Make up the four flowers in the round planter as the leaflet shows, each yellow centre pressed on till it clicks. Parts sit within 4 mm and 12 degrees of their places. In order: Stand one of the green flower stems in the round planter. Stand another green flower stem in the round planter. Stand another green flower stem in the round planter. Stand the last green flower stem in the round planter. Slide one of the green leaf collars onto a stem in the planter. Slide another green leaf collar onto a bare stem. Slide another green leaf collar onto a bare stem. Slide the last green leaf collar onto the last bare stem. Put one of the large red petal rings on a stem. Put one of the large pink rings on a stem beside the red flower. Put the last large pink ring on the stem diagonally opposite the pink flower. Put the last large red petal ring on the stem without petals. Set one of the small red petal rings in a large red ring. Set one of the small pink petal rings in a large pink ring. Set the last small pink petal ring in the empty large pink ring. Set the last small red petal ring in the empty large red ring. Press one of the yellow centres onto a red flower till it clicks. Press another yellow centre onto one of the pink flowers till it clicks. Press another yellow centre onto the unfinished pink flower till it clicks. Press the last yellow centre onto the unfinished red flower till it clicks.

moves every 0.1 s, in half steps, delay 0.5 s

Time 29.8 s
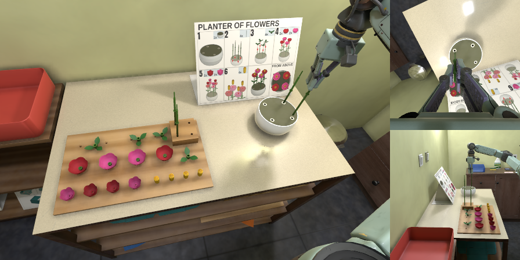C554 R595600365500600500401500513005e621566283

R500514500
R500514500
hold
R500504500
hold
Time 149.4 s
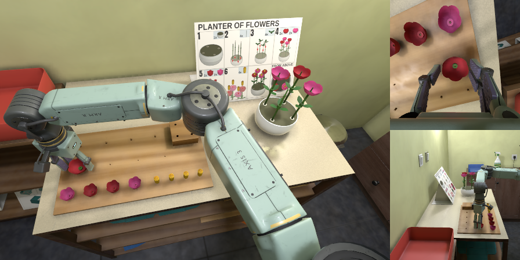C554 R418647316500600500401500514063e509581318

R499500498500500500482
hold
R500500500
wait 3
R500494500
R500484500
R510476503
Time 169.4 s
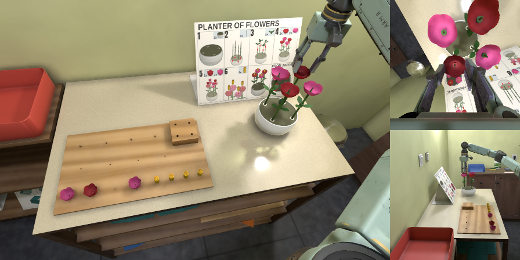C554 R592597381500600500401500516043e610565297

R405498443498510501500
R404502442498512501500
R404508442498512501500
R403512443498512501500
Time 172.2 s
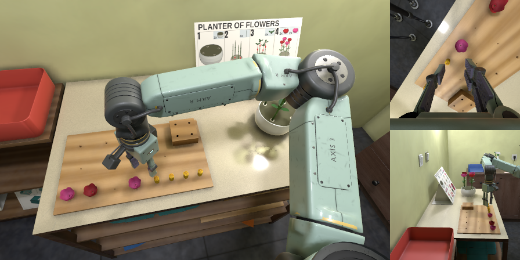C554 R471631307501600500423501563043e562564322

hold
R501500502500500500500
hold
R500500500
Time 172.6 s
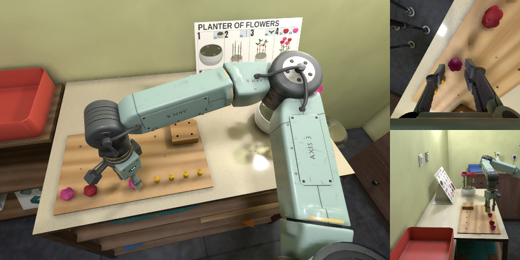C554 R463640303500600500428500569043e550567324

R500504500
R500512500
R500518500500502500500
R500520500
R500514500
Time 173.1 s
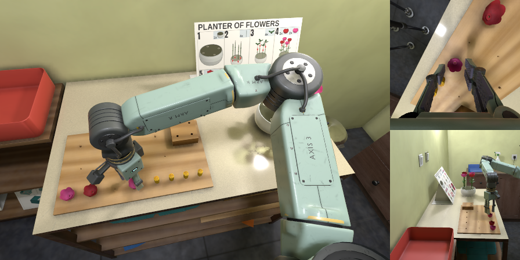C554 R463641303500600500428500570043e550568324

hold
hold
hold
R500500500500502500483
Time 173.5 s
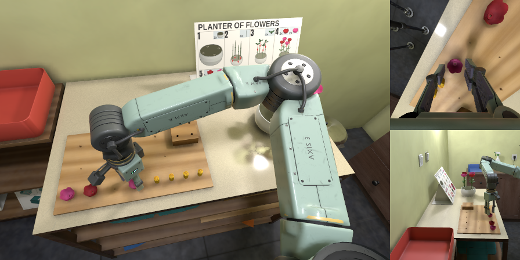C554 R463643303500600500429500570043e550569324

hold
hold
hold
hold
hold
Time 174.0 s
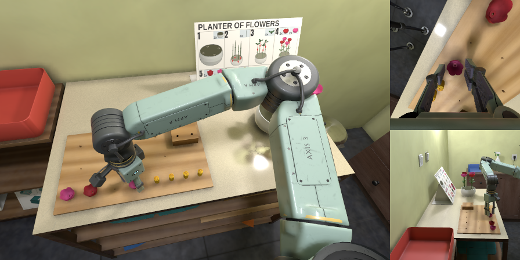C554 R463645303500600500429500570043e550570325

R500494500
R500482500
R511468504500498500500
R528454514500496500500
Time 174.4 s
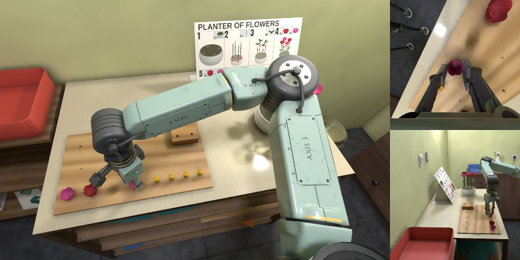C554 R463645303500600500430500571033e550570325

R551446525500492500500
R571442535500490500500
R584444540499488498500
R589446543500488497500
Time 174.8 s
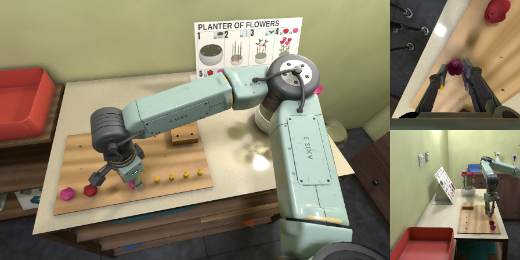C554 R463644303500600500430500571033e550569324

R591448542500488497500
R592450544499488498500
R593450545499488498500
R592452544499488498500
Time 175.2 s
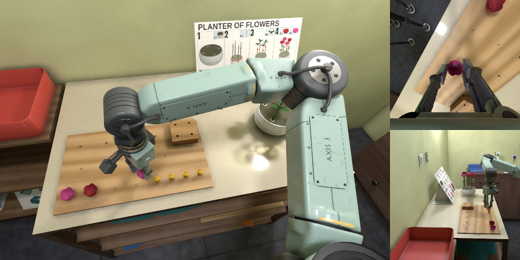C554 R473633308499600500426499567033e562565322

R591452545500488497500
R593450545500488497500
R589452543500488500500
R591452545500488500500
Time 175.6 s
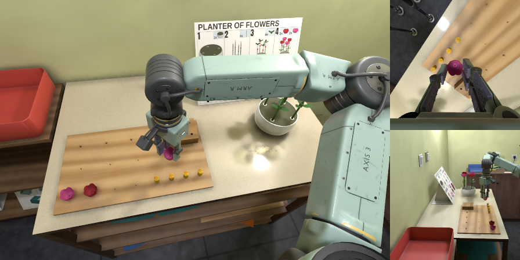C554 R492621317499600500420499560033e583563315

R592452544500488497500
R593450545500488497500e538484454
R593452545499488498500e535470449
R593454545500488500500e529480456
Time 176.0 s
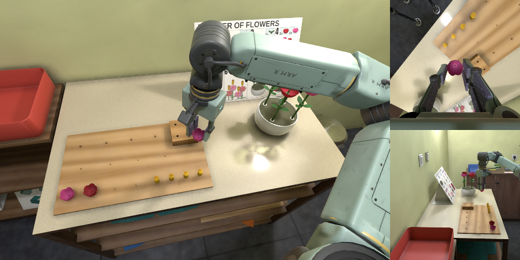C554 R511611327500600500415500553033e598564306

R596458546502488499500e525492467
R597464547502488499500e520480463
R597468547500488497500e515476466
R599472549502488499500e511490477
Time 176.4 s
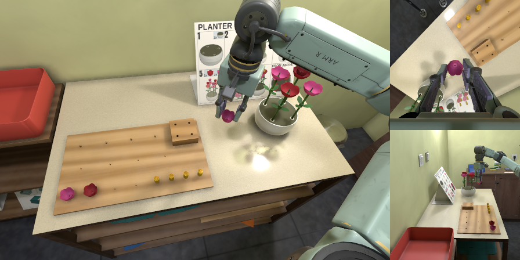C554 R530601336500600500411500546033e609564297

R601480549502488499500
R604488550500488497500
R599494549500488497500e502488489
R599500549502488499500e500484490
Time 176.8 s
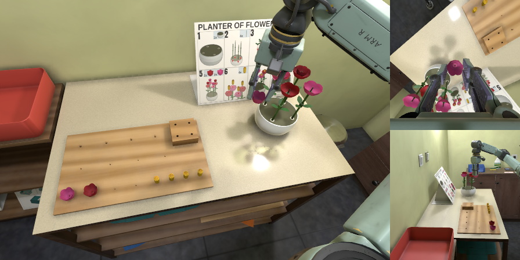C554 R550592346499600500407499537033e614560289

R591504545502488499500
R577508537502488499500
R556512528502490499500
R533512518502492499500
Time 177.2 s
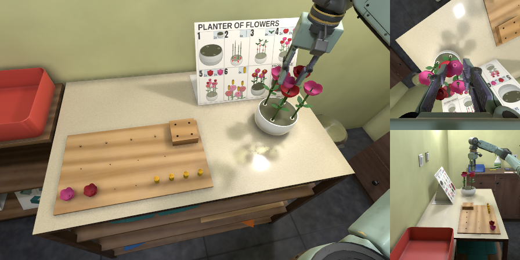C554 R572587356499600500404500529033e617560285

R517510510
hold
hold
hold
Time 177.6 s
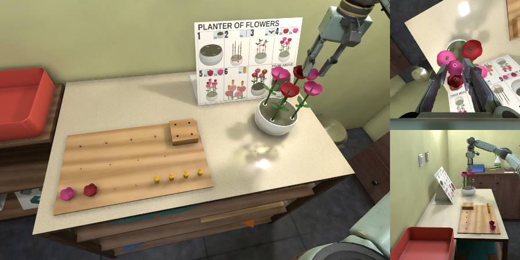C554 R591587365499600499402499520033e617559285

hold
hold
hold
R496504488
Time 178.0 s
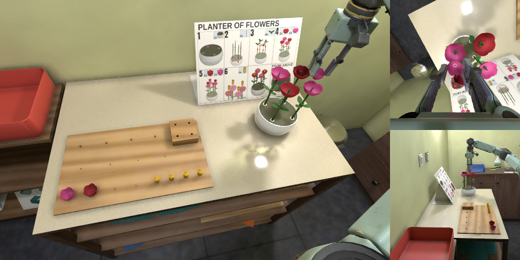C554 R596589368500600500401500517033e617561286

R495508476
R497508472
R498508477
R498512487
R499516496
R500516500
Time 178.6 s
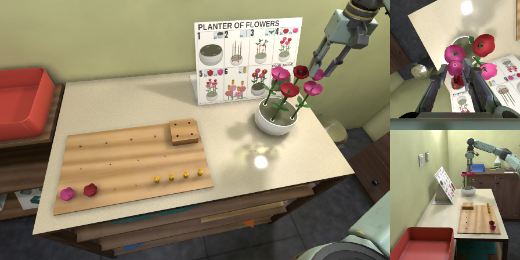C554 R595590366500600500401500517033e617561285

R501514502
R500508500
hold
hold
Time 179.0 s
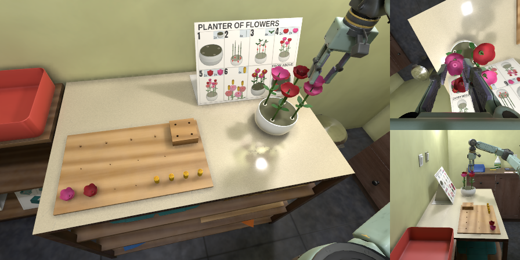C554 R595592362500600500401500517033e620562281

R500500500
R500502500
R500508500
R500514500
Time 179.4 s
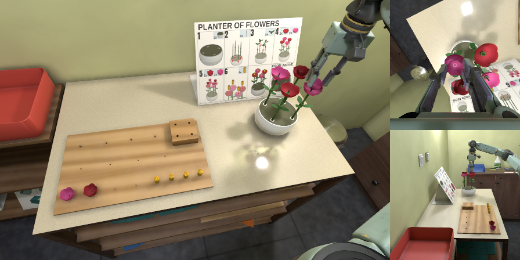C554 R595594362500600500401500517033e621563281

R500514500499500498500
R500510500
hold
R500502500
hold
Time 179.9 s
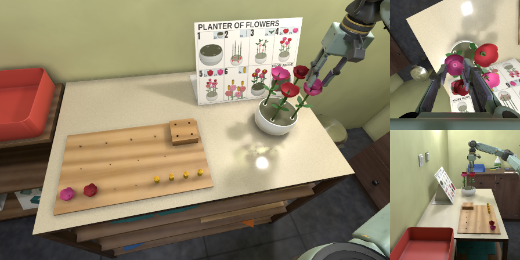C554 R595595362500600500401500517033e621564281

hold
R500500500500500500510
hold
hold
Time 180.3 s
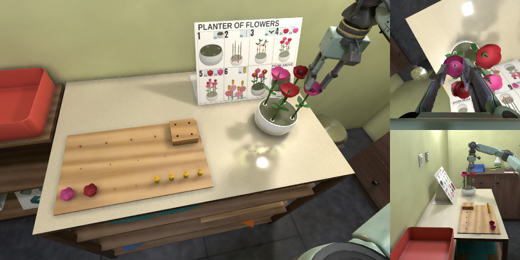C554 R595597362500600500401500517033e622565281

hold
R500496500
R500486500
R489482496
R470484490500502500500
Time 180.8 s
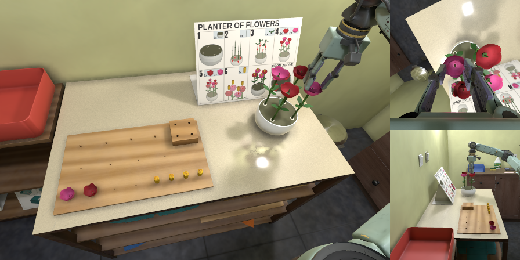C554 R595597362500600500401500517041e622565281

R444488479500506500500
R420490470500508500500
R405494463500508500500
R399496461500508500500
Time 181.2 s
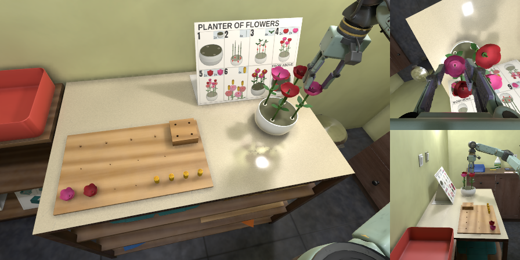C554 R595596362500600500401500517043e621564281

R393498460500508503500
R390502459500508503500e481478514
R395506459498508501500
R392508458498510501500
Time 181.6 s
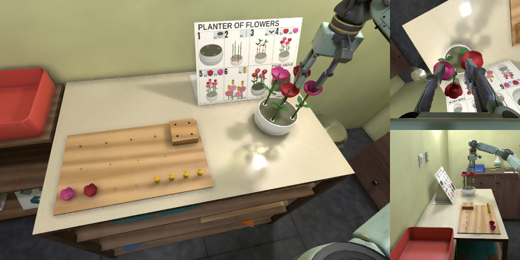C554 R584593358500600500402500520043e620562281

R394512462500508503500
R394514462501508502500
R397518462500508500500e464496542
R396522460498508501500e459510553
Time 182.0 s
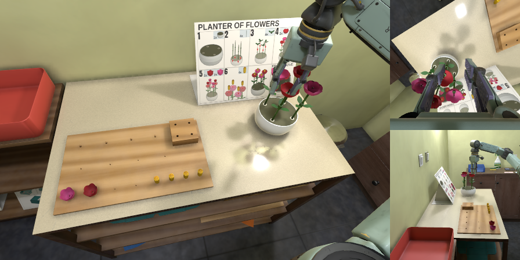C554 R563593350500600500403500526043e618558283

R397526462500508503500e455506551
R396528460500510503500e449510555
R399528461498508501500e443518560
R400532462498508501500e436510555
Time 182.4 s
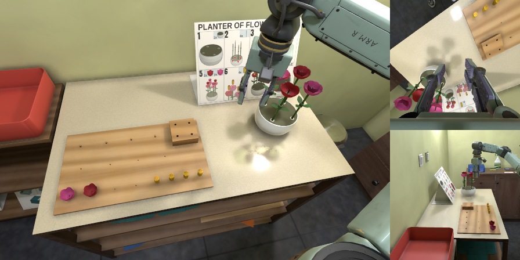C554 R540595341501600501405500532043e611554288

R400534462501508502500e431514554
R399532461501508502500e423524557
R399534461501508502500
R400534462498510501500
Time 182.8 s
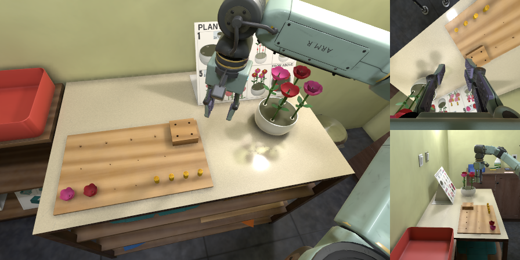C554 R519600332501600500408500538043e601554299

R401532461500508500500e408524544
R399532461501508502500e402536543
R398534464500508503500e401520528
R400534462500508503500
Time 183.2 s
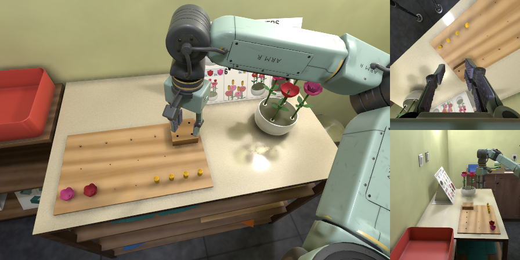C554 R497607324501600500410500543043e586558311

R403532463501508502500
R400532462501510502500
R398532464501508502500
R397534462501508502500
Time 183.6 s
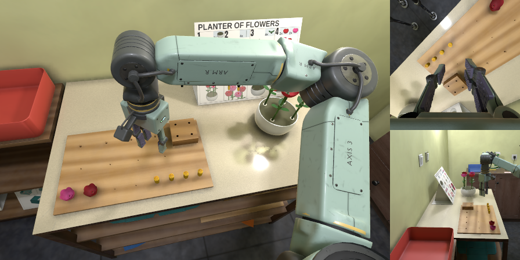C554 R476614316501600500413501549043e565562320

R400534462500508503500
R398536464500510503500
R403538467501508502500
R410540470501508502500
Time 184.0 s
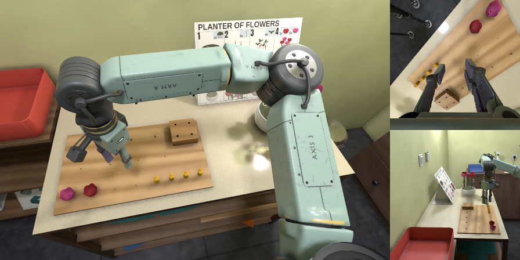C554 R455621307501600500416501555043e544563322

R427538479501508502500
R450538487500510503500
R473534497500508503500
R492526506
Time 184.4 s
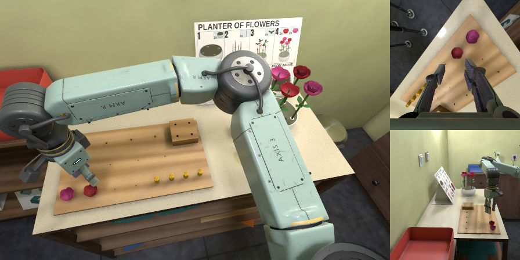C554 R434629299501600500420501560043e522566319

R502518506501502502500
R504508505501502502500
hold
hold
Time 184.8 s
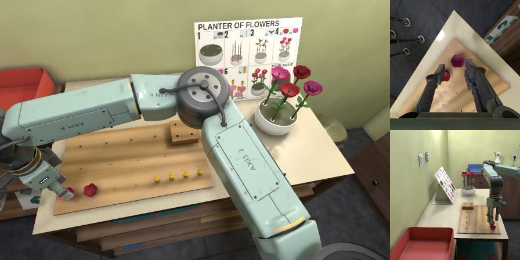C554 R418637293501600500424501565043e506572314

hold
R500508500500502500500
R500516500500506500500
R500520500500506500500
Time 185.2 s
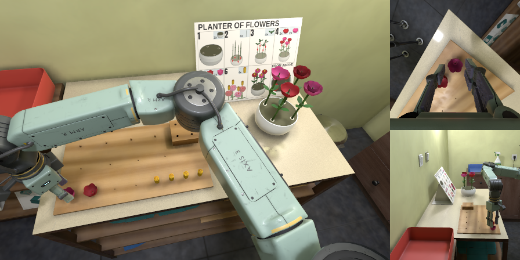C554 R418641294500600500425500567043e505574315

R498516501500506500500
hold
R500504500
hold
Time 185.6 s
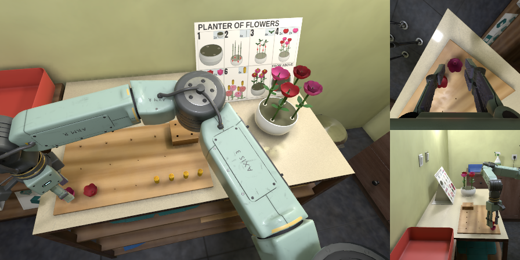C554 R418642294500600500426500568043e505574315

hold
R500500500500500500483
hold
hold
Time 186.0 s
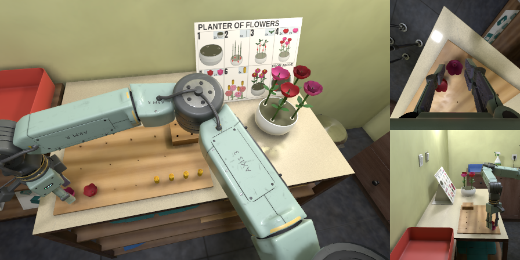C554 R417645294500600500429500570043e505575315

hold
hold
hold
R500498500
R500486500
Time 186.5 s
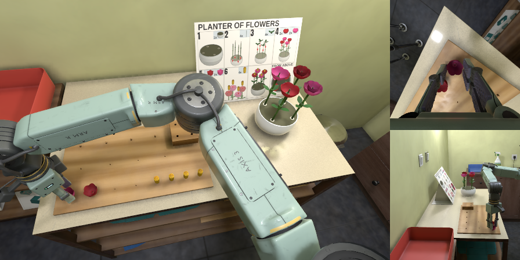C554 R417645294500600500429500570033e505575315

R504472502
R521452512500498500504
R541438525500494500500
R565434537500492500500
R581442545499490498500
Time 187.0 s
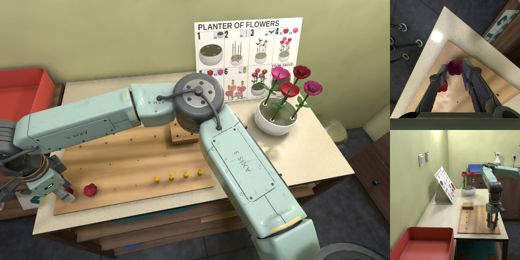C554 R417645294500600500429500570033e505575315

R593450551499490498500
R595456554499490498500
R598462554499490498500
R597464553499490498500
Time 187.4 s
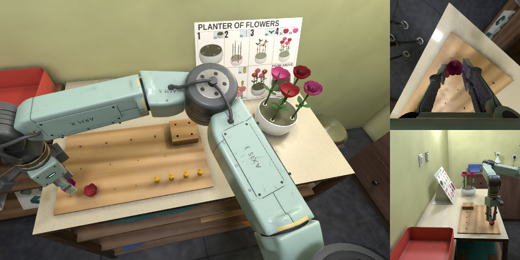C554 R423634298499600500427499568033e510570316

R598464554500490497500
R598466554500490497500
R599466556499490498500
R596466556499488498500
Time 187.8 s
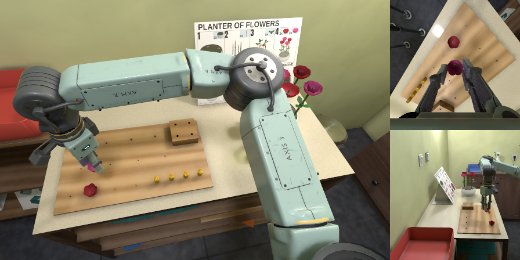C554 R442624308499600500422499563033e530564321

R595466554499488498500
R598466554500490497500
R597466553502490499500
R598464554500490500500
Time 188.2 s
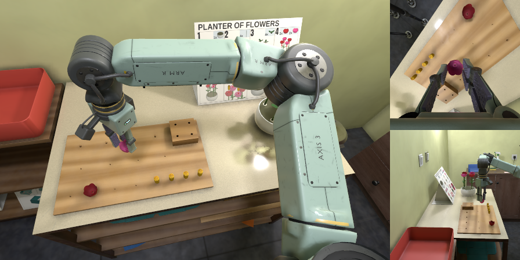C554 R463617320499600500418499557033e551562322

R598464554499490498500
R596466556499490498500
R596468556502490499500
R599468556502490499500
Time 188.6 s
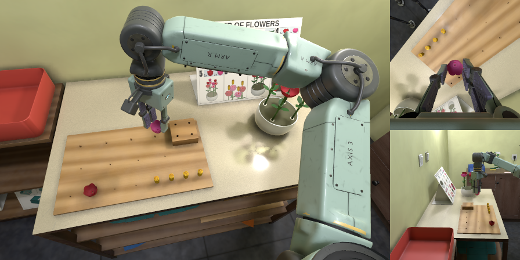C554 R483609331500600500414500550033e569562319

R599468556500490497500
R595472554499488498500
R596474556500488500500e537478465
R599476556502490499500e533472463
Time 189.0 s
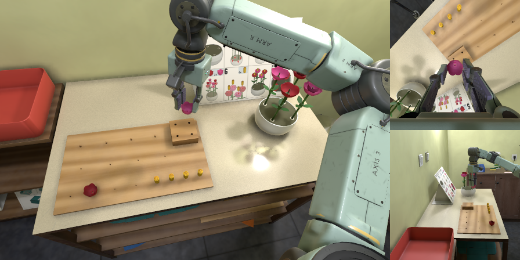C554 R503602343499600500410500544033e584563314

R601476555502490499500
R598480554502490499500
R600484558502490499500
R599486556502490499500
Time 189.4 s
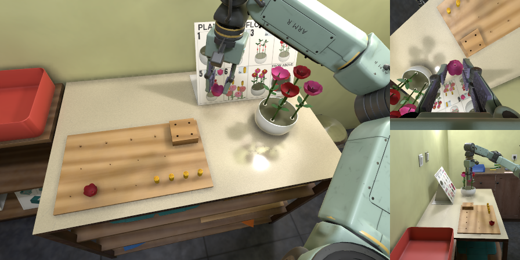C554 R524595355499600499407500536033e594564309

R600488558500490497500
R596492556500490497500
R583496548502490499500
R571498539502490499500
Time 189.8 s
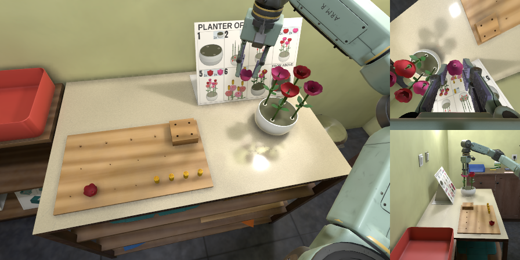C554 R545591367499600500404499529033e600561303

R547504527502492499500
R526508518502494499500
R509506508
hold
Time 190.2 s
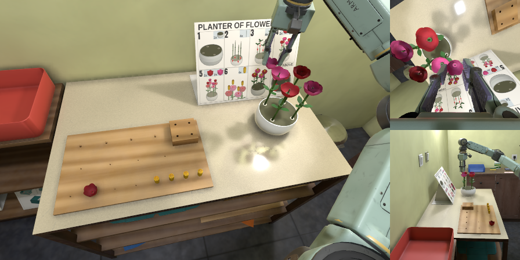C554 R565588379500600499402500522033e601561303

hold
hold
hold
hold
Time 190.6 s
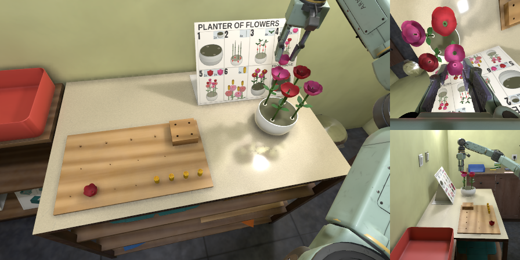C554 R574589384499600500401499516033e600562304

R498502487
R495506476
R495508474
R497510480500500500500
R498514487
R499516496
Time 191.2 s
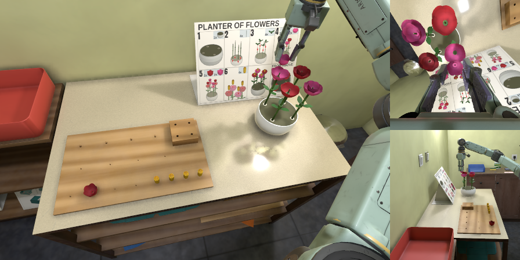C554 R574589384500600500401500516033e600562304

R500514500
R500514500
hold
hold
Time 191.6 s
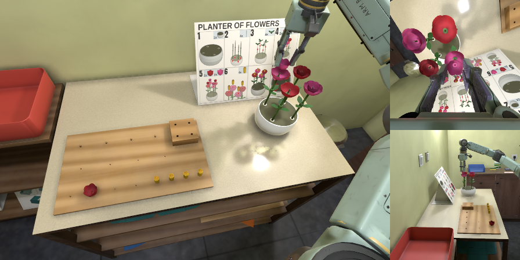C554 R573591379500600501401500516033e605563301

hold
R500508500e504496495
R500516500e505494494
R500518500e504492492
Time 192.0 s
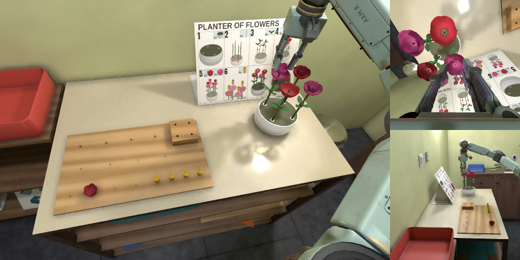C554 R573594378500600501401500516033e606565300

R500512500e502492493
hold
hold
hold
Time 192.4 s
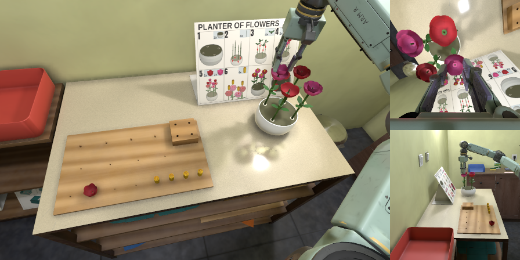C554 R573595378500600501401500516033e606565300

R500500500500500500510
hold
hold
hold
